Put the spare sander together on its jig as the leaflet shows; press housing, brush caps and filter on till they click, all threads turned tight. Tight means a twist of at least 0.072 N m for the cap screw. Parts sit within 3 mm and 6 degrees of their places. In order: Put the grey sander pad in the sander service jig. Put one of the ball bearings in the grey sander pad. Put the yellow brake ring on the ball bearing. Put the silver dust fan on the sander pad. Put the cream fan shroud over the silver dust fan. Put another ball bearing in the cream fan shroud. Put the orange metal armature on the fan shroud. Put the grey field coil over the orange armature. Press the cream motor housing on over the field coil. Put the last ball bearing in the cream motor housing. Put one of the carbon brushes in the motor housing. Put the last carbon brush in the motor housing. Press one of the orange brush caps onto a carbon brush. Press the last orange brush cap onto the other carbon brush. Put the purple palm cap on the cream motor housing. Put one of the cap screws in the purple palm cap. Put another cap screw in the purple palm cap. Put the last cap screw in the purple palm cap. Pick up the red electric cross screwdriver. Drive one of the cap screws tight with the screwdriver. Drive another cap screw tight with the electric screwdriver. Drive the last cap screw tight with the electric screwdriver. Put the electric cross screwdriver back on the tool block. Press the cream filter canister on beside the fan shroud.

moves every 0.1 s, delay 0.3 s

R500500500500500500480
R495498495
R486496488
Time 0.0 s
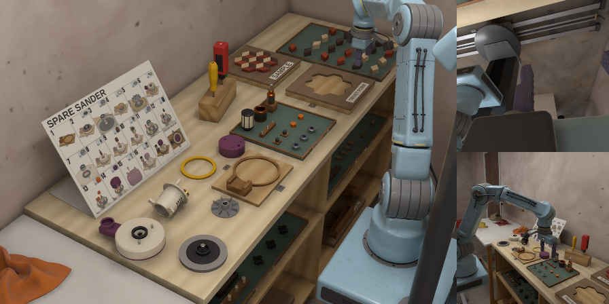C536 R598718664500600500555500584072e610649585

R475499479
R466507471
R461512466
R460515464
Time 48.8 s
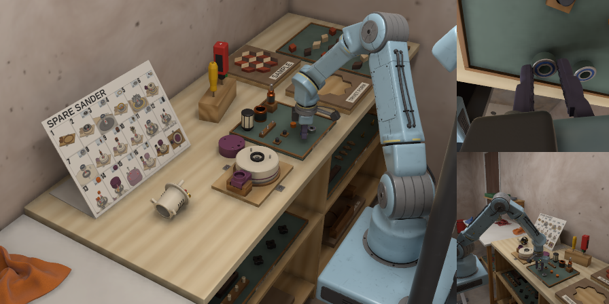C536 R557768642500600501506499600027e596658598

R466486464
R465489463
R465491463
R466492463
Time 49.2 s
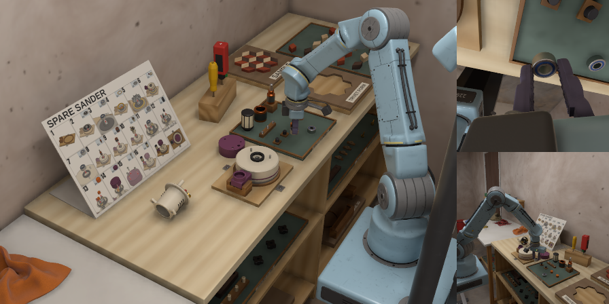C536 R545758629500600501506499600027e590652588

R465493463e484497488
R466495464
R472500470
R480505478
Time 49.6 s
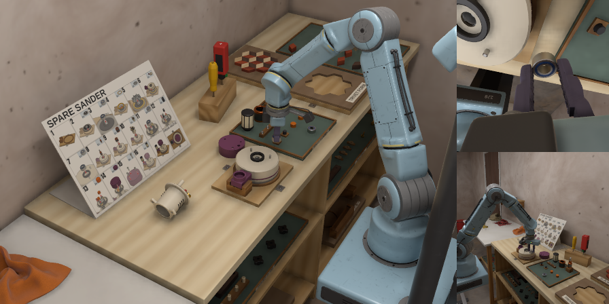C536 R530754613500600501506499600027e582649581

R489507488
hold
hold
hold
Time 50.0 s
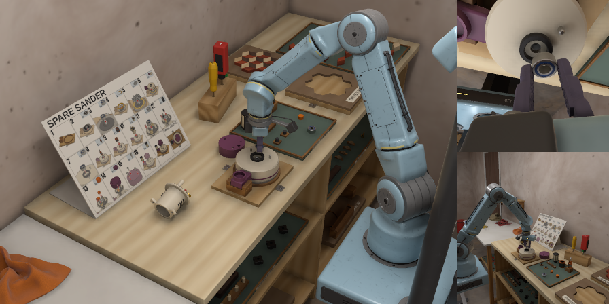C536 R519755602501600501506499600026e576650579

hold
hold
R500501500
R500502500
R500503500
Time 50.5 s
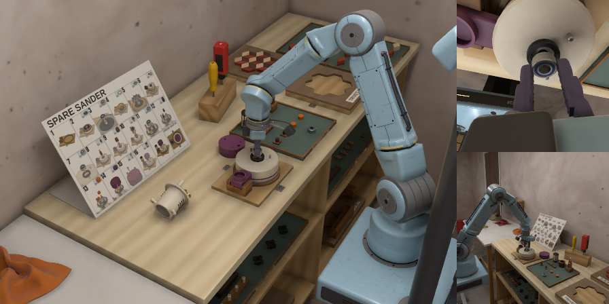C536 R518755601500600500506500600026e575650579

R500504501
R500505500
R500505500
R500505500
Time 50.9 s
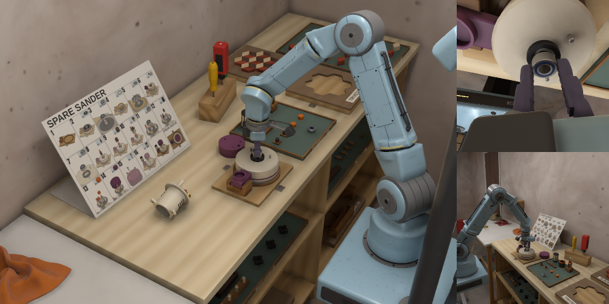C536 R518756601500600501506499600026e575651580

R500505500
R500504500
R500503500
hold
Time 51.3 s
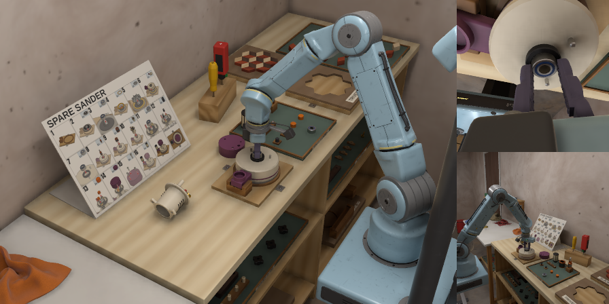C536 R518759601500600500506500600026e574652581

hold
R500500500500500500519
hold
hold
hold
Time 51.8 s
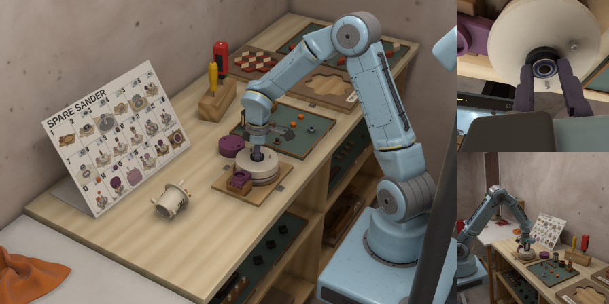C536 R518759601500600501506499600026e574652581

hold
hold
hold
R500500499
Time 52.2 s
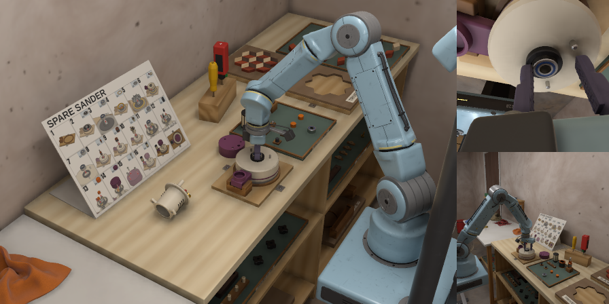C536 R518759601500600501506499600046e574652581

R500496499
R501486501
R502477509
R505474526
R507477542
R509486551
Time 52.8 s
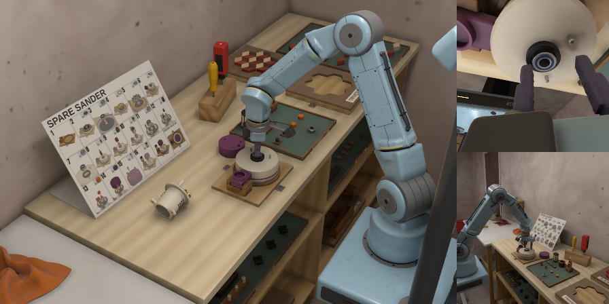C536 R519754603500600501506499600046e576650579

R509493554
R509497555
R509498554
R510499554e505521528
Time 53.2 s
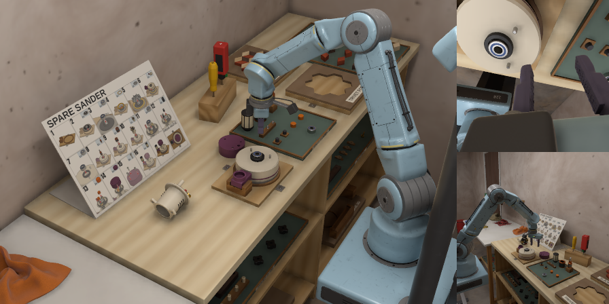C536 R522747623500600500506500600046e580652585

R510499555e504523529
R510499556
R509498554
R509499553
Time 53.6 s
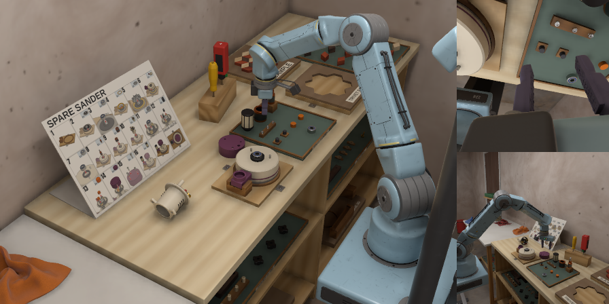C536 R527746647500600500506500600046e582661597

R509500554
R509503553
R508506549
R506512536
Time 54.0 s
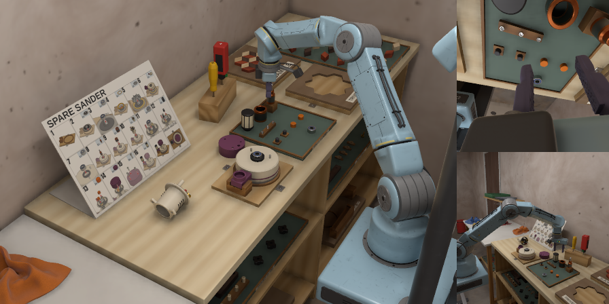C536 R531746670500600500506500600046e580674609

R504515523
R502509511
R500503503
hold
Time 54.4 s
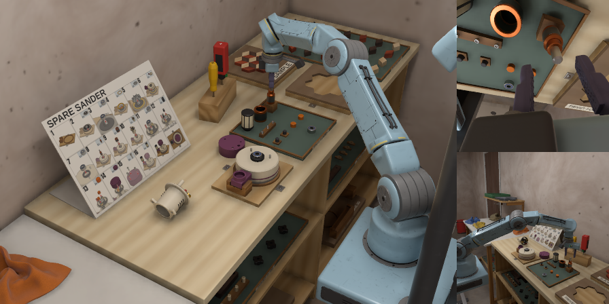C536 R534750687500600500506500600046e576689618

hold
R500507501
R500514501
R501522501
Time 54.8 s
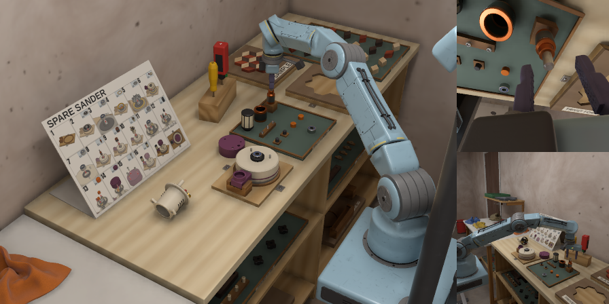C536 R534751688500600500506500600046e576690618

R501523501
R500522501
R499518501
R500510501
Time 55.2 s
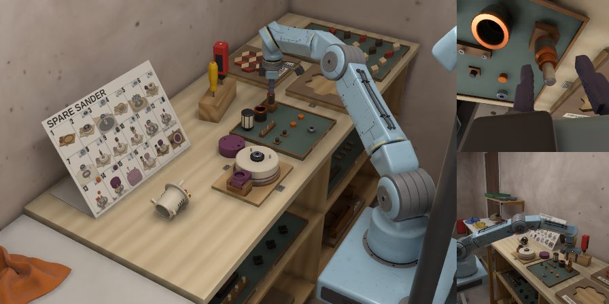C536 R534759688500600500506500600046e576693620

R501503502
hold
hold
hold
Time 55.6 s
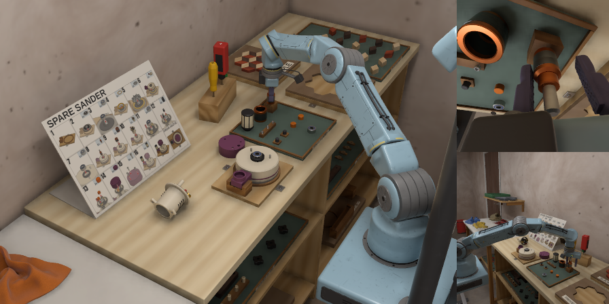C536 R534764689500600501506499600046e576695621

R500500500500500500460
R500500500500500500460
R500500500500500500460
R500500500500500500467
hold
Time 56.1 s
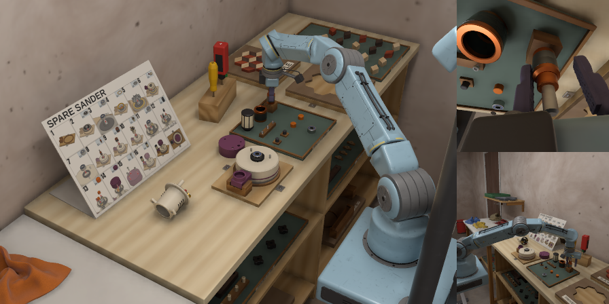C536 R534764689500600500506500600033e576695621

hold
R500495500
R500486500
R499472500
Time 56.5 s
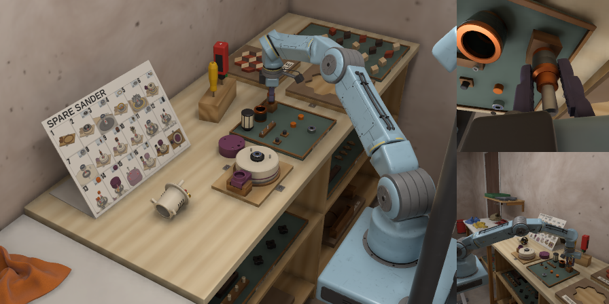C536 R534764689500600501506499600027e576695621

R499457498
R498454488
R496461472e510462482
R493472458
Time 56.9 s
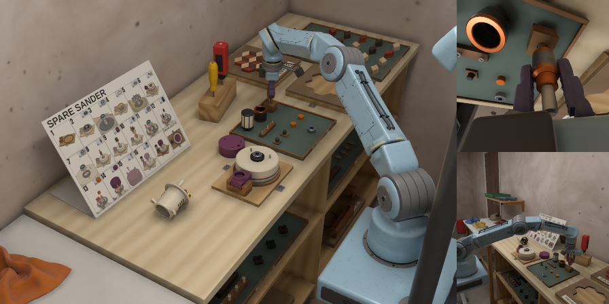C536 R534753688500600500506500600027e575691619

R492484451
R490492447
R490497445
R490498443
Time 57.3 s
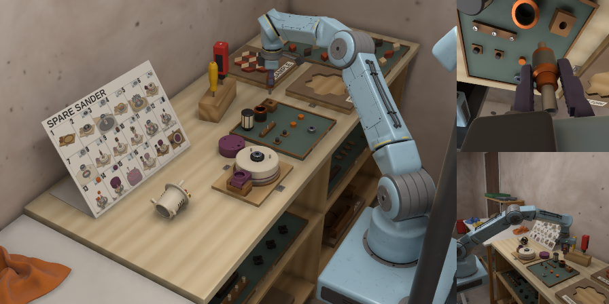C536 R531741672500600501506499600027e580674609

R490499443
R491499444
R491499444
R490498444
